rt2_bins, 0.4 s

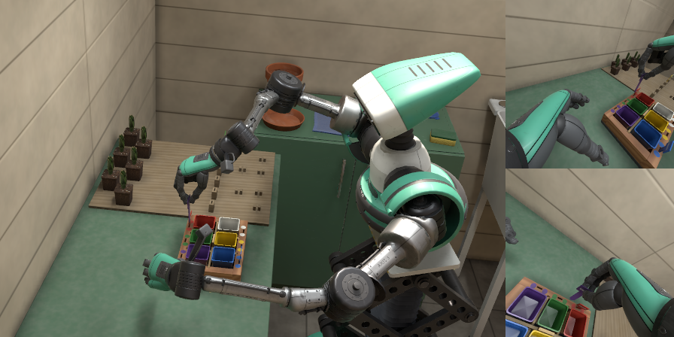R 596 37 1035, 8 -3 -100, 97 -21 9, 0, tips 15 41 124, 24 54 125, 7 54 125, -10 43 56, -22 42 51. L 621 251 983, -34 -61 -72, -87 49 0, 96, tips 15 12 123, 21 -106 124, 4 -106 125, -13 -107 122, -28 -104 102. Base. Camera 632 1388 1964, -12 -84 -52, -99 9 7

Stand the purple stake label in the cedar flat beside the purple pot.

0 142 179 107 128 128 128 255 128 128 128 128 128 128 128 128 128 128 128 128 128 128 128 128 128 128 128 128 128 0 128 128 128 128 128 128 128 128 128 128 128 128 128 128 128 128 128 128
